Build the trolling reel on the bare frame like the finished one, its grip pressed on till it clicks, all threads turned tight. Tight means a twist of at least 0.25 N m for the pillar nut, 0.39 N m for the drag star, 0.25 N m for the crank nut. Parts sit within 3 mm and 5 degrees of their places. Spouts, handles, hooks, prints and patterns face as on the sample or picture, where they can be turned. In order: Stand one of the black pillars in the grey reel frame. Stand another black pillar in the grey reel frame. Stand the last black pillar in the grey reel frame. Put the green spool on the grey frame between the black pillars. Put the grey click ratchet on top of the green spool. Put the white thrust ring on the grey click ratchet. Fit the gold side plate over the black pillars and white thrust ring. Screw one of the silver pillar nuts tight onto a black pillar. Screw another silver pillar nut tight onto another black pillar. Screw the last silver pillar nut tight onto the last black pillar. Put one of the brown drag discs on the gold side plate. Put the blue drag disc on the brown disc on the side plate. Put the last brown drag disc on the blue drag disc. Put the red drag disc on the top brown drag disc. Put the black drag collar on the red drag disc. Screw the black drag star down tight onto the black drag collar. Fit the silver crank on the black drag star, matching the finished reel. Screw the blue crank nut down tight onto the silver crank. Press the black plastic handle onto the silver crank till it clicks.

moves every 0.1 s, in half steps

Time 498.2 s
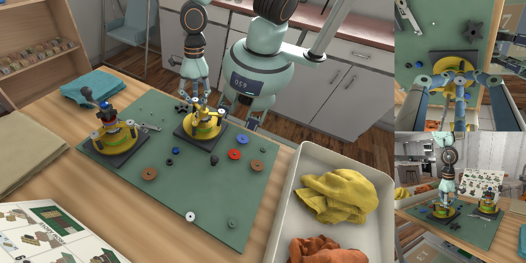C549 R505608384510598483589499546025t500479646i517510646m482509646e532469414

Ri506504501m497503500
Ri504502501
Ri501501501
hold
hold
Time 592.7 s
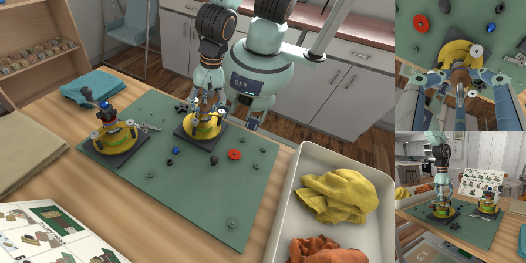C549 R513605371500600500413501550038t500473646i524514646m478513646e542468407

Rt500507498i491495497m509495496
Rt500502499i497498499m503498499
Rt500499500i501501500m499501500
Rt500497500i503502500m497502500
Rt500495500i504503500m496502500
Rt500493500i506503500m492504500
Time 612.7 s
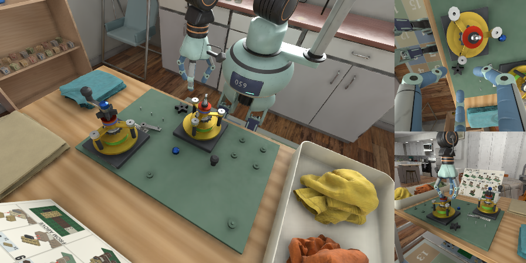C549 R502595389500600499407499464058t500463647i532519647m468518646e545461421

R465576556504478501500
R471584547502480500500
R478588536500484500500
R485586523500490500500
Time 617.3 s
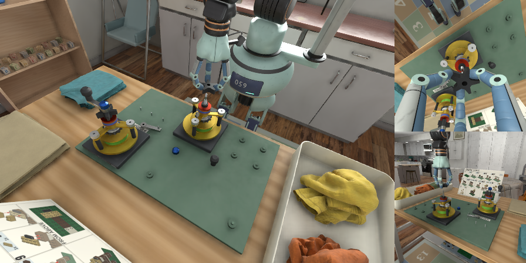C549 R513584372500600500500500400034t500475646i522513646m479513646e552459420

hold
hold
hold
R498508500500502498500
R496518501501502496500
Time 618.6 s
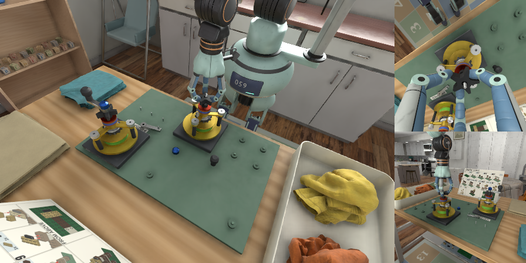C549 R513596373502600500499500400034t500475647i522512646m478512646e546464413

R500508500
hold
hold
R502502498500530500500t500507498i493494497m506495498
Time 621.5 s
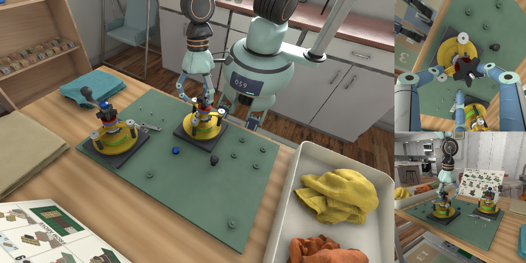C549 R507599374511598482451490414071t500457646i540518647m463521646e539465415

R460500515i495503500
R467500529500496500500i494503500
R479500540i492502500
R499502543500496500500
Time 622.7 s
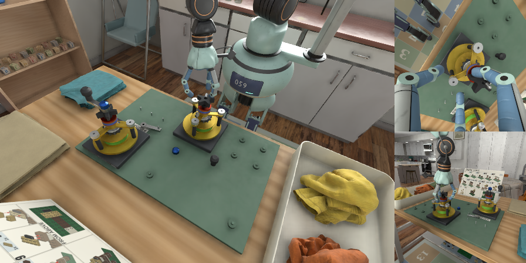C549 R512599380513598483460489409064t500457646i530515645m463521646e541463418

R485502456500496500500i509505502
R470500462500496500500i508507501
R459500474500494500500i507507501
R453500491i505507500
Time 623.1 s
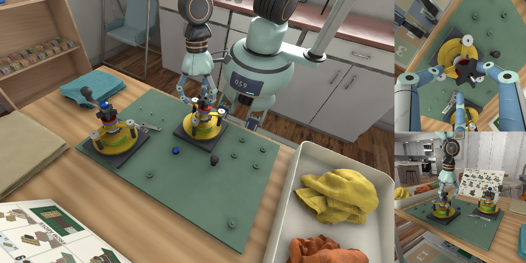C549 R507599373514598484464490407071t500457646i542516647m463521646e538466414

R454500506500496502500i501506500
R462500522500496502500i497505500
R474500535500496500500i492503500
R489500541500496500500i488501500
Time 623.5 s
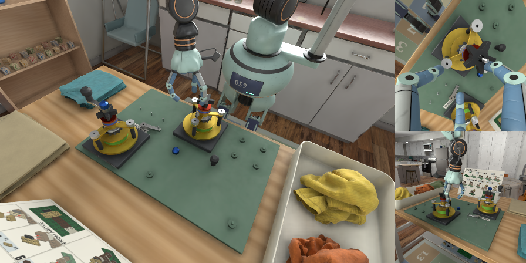C549 R500599377514598484467490406079t500457646i549528647m463521646e534467415

R505500542500496500500i486496499
R523500536500494500500i486492499
R535500524500494500500i488491499
R541502509502494500500i492491499
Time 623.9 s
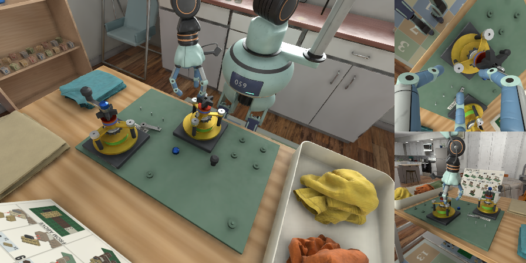C549 R502599384514598484470489405071t500457646i534529646m463521646e536465419

R543502491502494500500i498493500
R536502475500494500500i503494501
R527502463500494500500i508497502
R510502455500494500500i512500503
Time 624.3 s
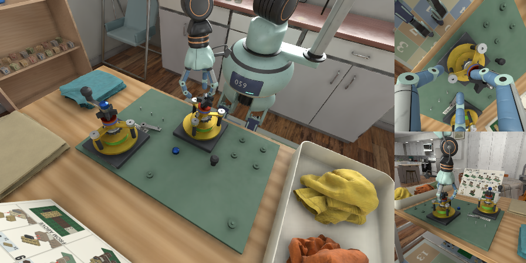C549 R511599381515598485474489404061t500457646i526515644m463521646e540464417

R493502451502494500500i513504503
R475502457502494500500i512507502
R462502467500496500500i510507501
R455502482498496500500i505511501
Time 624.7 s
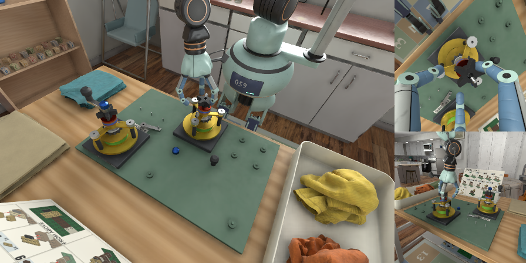C549 R507599373516598487478490403071t500457646i543514647m463521646e537467413

R453500498500496502500i500511501
R458500515500496502500i495509500
R467500529500496500500i491505500
R479500538500496500500i489501499
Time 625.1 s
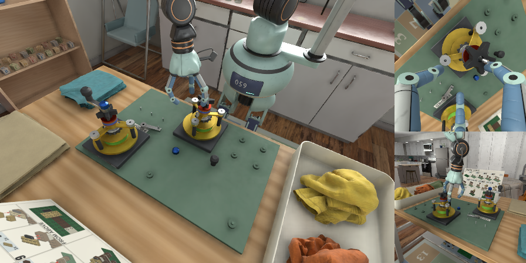C549 R499600375516598487482490402079t500457646i548529647m463521646e533469413

R497500542500496500500i487495499
R516500538500496500500i487492499
R530500531500494500500i489490499
R539502517500494502500i493491500
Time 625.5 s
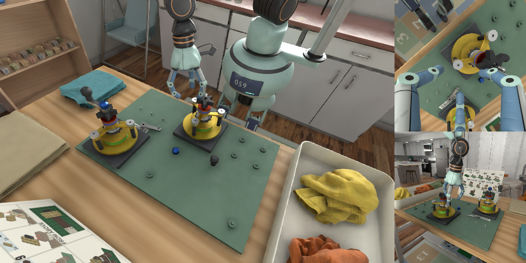C549 R501600383517598487485489402070t500457646i532528646m463521646e534467417

R543502499500494500500i498492500
R539502482502494500500i503494501
R532502468502494500500i507496501
R518502457500494500500i511499502
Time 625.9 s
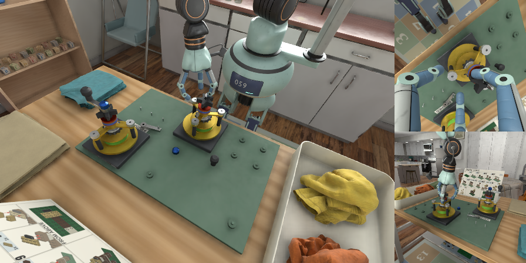C549 R509600380517598488489490401062t500457646i527516645m463521646e538465416

R501502451500494500500i512502502
R484500453500494500500i511506502
R470500462500496500500i510506501
R459500474500496500500i507508501
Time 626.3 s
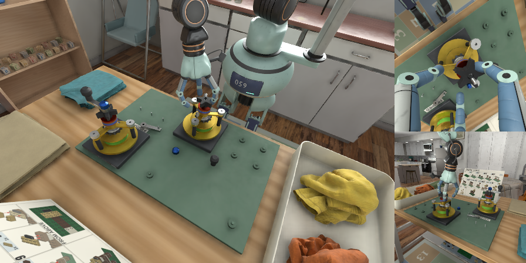C549 R507600372518598489493490401071t500457646i542514647m463521646e536468412

R453500489500496500500i502508500
R453500508500496502500i497507500
R460500524500496502500i491504500
R474500535500496500500i486499500
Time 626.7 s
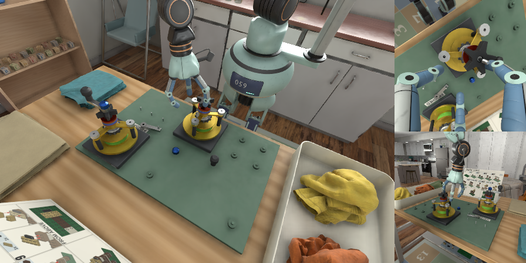C549 R499600373518598490497490401081t500457646i552529647m463521646e532470411

R488500542500496500500i482495499
R507500543500494500500i482489499
R522500538500494500500i484487499
R535502524500494500500i491489499
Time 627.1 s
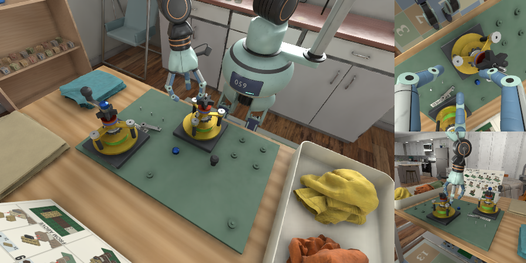C549 R500600381519598490500490401069t500457646i531528645m463521646e532468415

R541502507500492500500i497491500
R541502489i502493501
R537502473502494500500i507496501
R523502462502494500500i510498502
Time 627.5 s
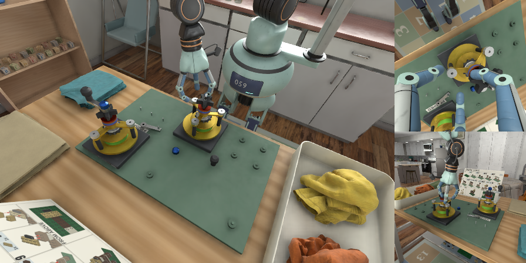C549 R508600380519598491504490401061t500457646i525515644m463521646e536467415

R508502455500494502500i513503502
R495500458i512507502
R485500466500498500500i509509502
R481500475500498500500i506511501
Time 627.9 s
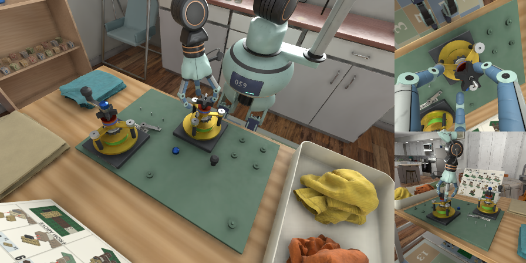C549 R508600372519598492508490401069t500457646i539512646m463521646e536469411

R483500484i503511501
Ri500511501
Ri498511501
R495500495i496510500
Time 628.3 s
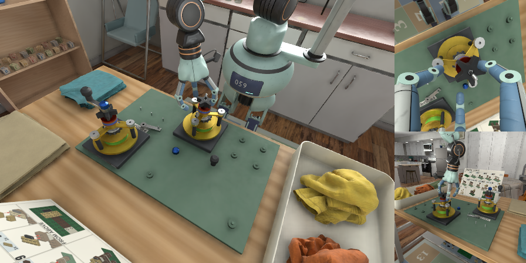C549 R506600371519598492509490401073t500457646i544517647m463521646e535470410

Ri495509500
Ri495507500
Ri494507500
Ri492507499
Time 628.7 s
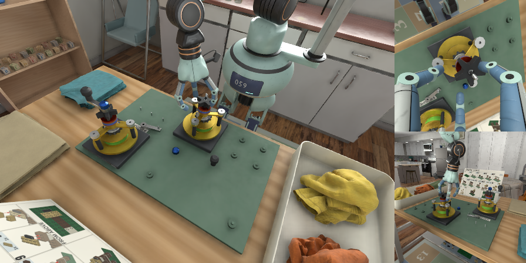C549 R506600371519598492509490401073t500457646i543519647m463521646e535470410

R499498496500498502500t500508500i497507499m507496500
R503496495501492504500t500511501i498505500m510494501
R510496494502486509500t500511500i499503500m510494500
R513496497504484509500t500499500i496499500m501500500
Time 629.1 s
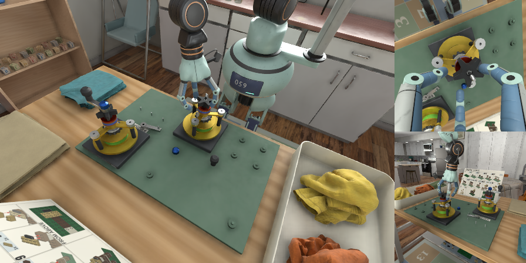C549 R507600370516598494516491402061t500466647i541524647m471517647e536469410

R512496501504486509500t500511497i480488496m514492495
R508496500504492511500t500501500i499499500m501500500
R509496498504498511500t500504500i493495500m502499500
R509498498502500509500t500503499i494496499m504498499
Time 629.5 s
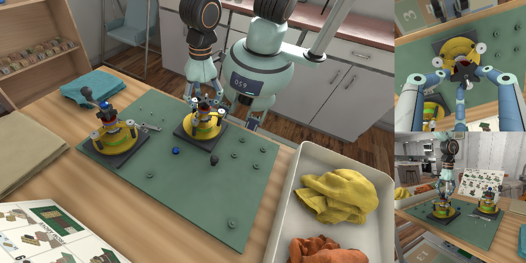C549 R509599370509600497523495403049t500470646i534519646m476514646e540467410

R507498497502500509500t500518493i474485490m522487489
R505498497504500509500t500499501i500500501m499500501
R507498497504504509500t500500501i498499500m502499500
R508496500503514507500t500506498i492496498m510496497
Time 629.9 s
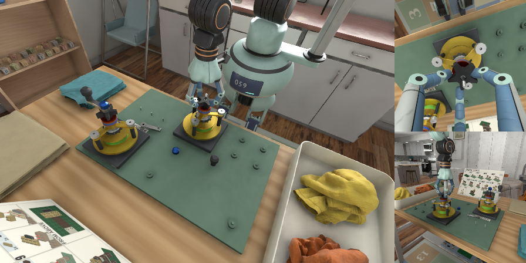C549 R510599369502600500522499402040t500472646i527515645m477512646e543466410

R508498500501524504500t500512495i485492494m516492493
R504500501500534502500t500509497i489494496m514493494
R502500502500546500500t500503499i495499499m510496496
R501498506500566500500t500499500i498503500m506497498
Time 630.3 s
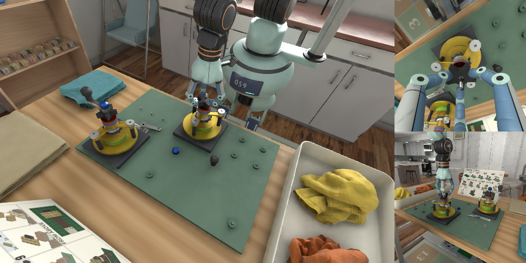C549 R511598370500600500497500400034t500477644i524510644m478513646e544466410

R501498506500578500500t500497501i499506501m503497499
R501500506500576498500t500496502i499507501m501497499
R501500506500568498500i501504501m501498499
R501500504500558500500t500496501i501504501m500500499
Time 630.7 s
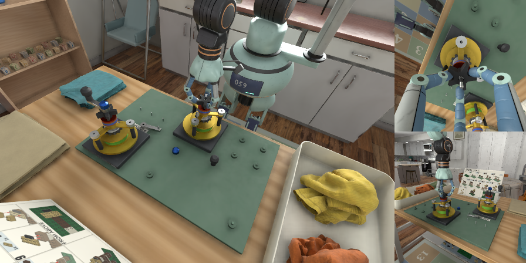C549 R511598371500600500446500416036t500476645i527512645m479512645e544465411

R500500502500550500500t500495501i501505501m499502501
R502500502500544500500m498502501
R502500500500542500500t500495501i499506501
R502502500500540500500
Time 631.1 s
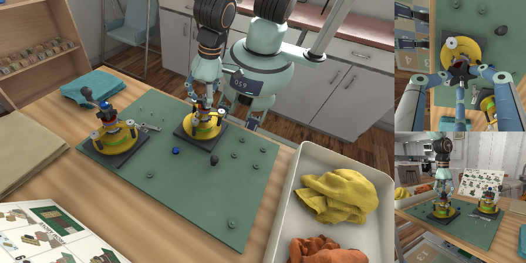C549 R511598372500600500423500436039t500476645i530510646m477513646e544465411

R502502500500540500500
R502500498500538500500t500496501i496506500m501499500
R502500498500538500500t500498501i493505500m503498499
R502500498500538500500i492505499m504498498
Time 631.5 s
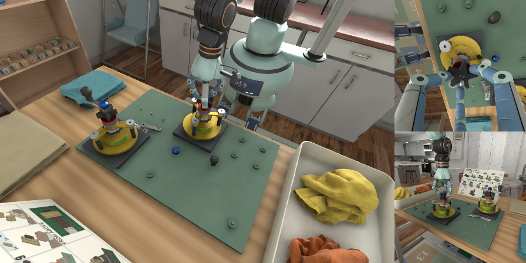C549 R511598373500600500407500463039t500476645i532509646m478513646e544465412

R500500498498538500500m503498499
R500500498498538500500t500496501i493506500m501500500
R501500496500536500500i494507500m498501501
R501500496500532500500i491507500
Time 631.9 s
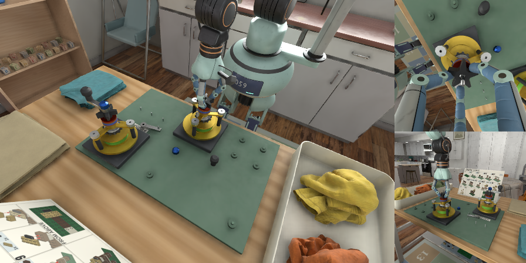C549 R512598373500600500401500488039t500477645i535507646m480512645e545465412

R499500496500530500500i491508501m497501501
R499500494500528500500
R499500494500526500500i489508500m499500500
Ri490508500
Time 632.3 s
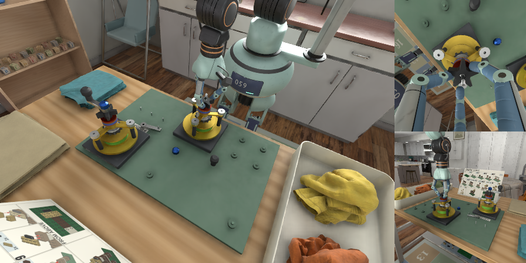C549 R513598374500600500400500507041t500477644i537506646m477513646e545464412

Rt500495502i490509500m499501500
hold
Ri489509500
hold
Ri490509500
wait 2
R494502490500476500500i491507500
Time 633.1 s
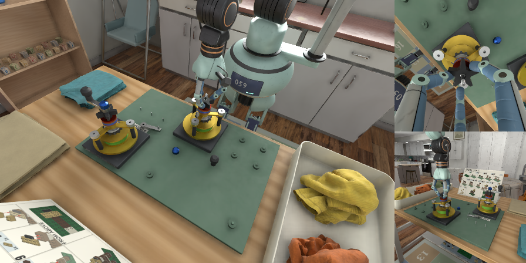C549 R513598374500600500400500508042t500478645i537506646m477513646e545464412

R492502490500448500500t500492502i492508501m498501501
R494500490500436500500t500490502i495507501m495503501
R495500493500440500500t500490502m494503501
R497502497500462500500i499506500
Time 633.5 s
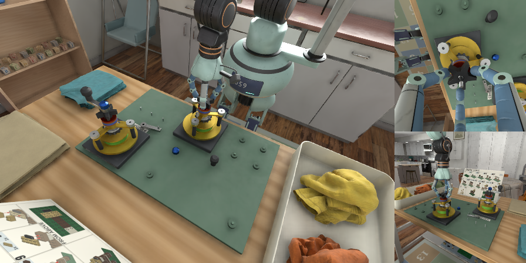C549 R511598372500600500407500462049t500467647i530514647m472516647e544465411

R498498500t500497500i499504500
R500488500500498500500m499501500
R500474500
R498452502500496500500
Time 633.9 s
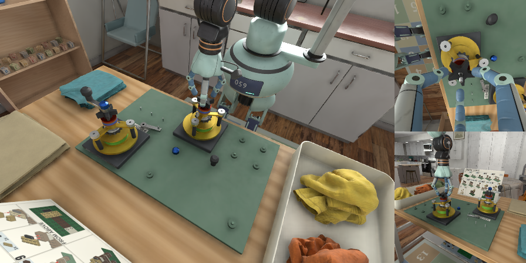C549 R511594372500600500409500460052t500466647i529517647m471517647e546464413

R494438501500490500500
R481448502500472500500
R465468500502450500500t500507500i495497500m506497500
R453494500502434500500t500504499i496497499m505497499
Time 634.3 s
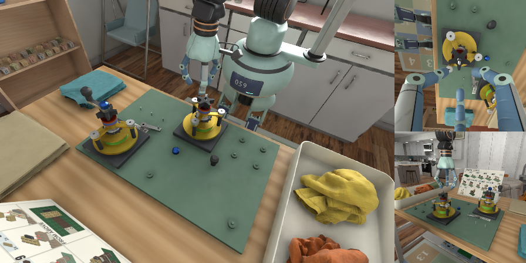C549 R506585372500600500423500436047t500469647i527516647m473516647e548461418

R445512500500422500500t500515495i482489493m519489493
R442526501500418500500t500505500i496498500m504497500
R440534501500416502500i498499501m502499501
R442536501500416502500t500500502i502502503m497502503
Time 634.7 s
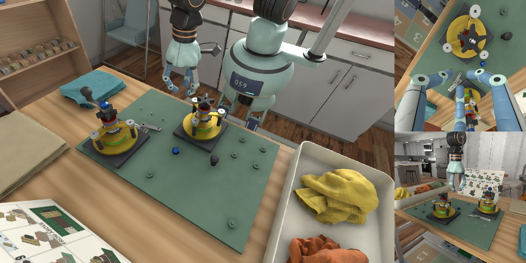C549 R493591372500600500475500403032t500475646i520512646m480511646e540465414

R442536501502416502500t500508497i490494496m511494496
R442538501502416502500t500520491i475485486m526485485
R443538499500416500500t500505499i495497498m506496498
R442536501500416500500t500493503i508505504m491505504
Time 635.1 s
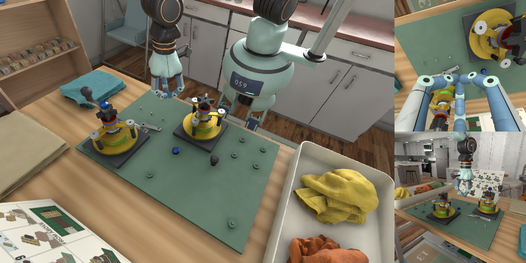C549 R480599372501600500538500407004t500487642i508504640m493503640e530473409

R442538501500414502500i513509507
R442540501500416502500
R445540500500418502500t500498501
R445544500500420502500
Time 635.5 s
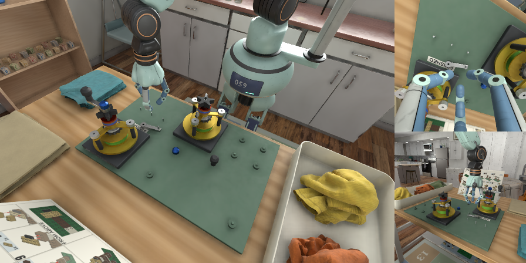C549 R468608373501600500585500448029t500477646i519511646m481511646e520481406

R449548501500424502500
R459550501500440502500
R471550500500458502500
R485542501500478502500
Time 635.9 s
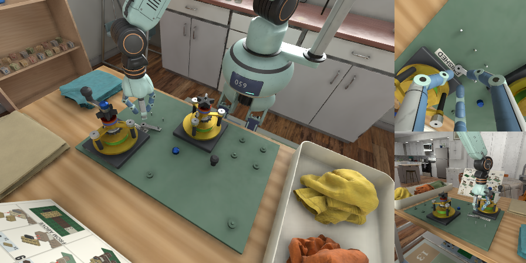C549 R460619373500600500599500486029t500477647i520511646m481511646e511492404

R498530502
R500516500
R500504500500500500500
hold
R500500500
hold
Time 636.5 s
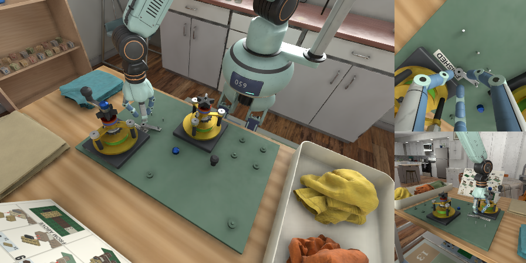C549 R460622373500600500599500487029t500477647i520511646m481511646e510494403

hold
R500490500
R500480500
R500474498
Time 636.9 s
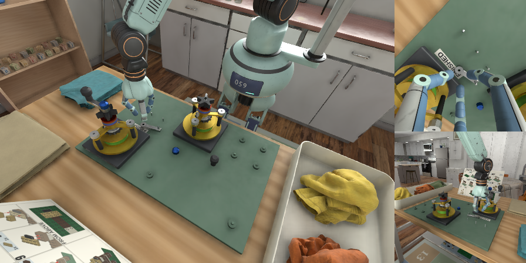C549 R460619373500600500599500487029t500477647i520511646m481511646e510493403

R499476496
R497496493
R497518493
R499526496
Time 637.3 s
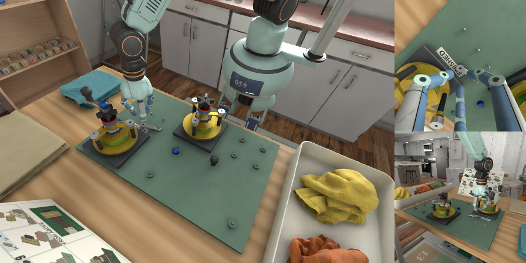C549 R459620371500600500599500487029t500477647i520511646m481511646e511493403

R500522498
R500514500
hold
hold
hold
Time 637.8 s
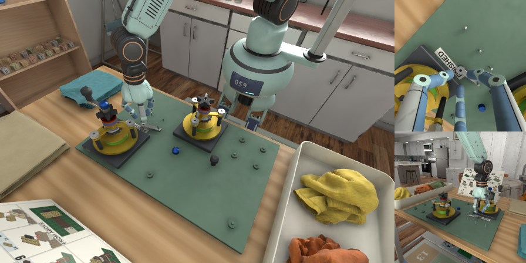C549 R459622371500600500599500487029t500477647i520511646m481511646e509495402

R500508500
R500520500
R500534500
R500542500500498500500t500505500i496498500m504498500
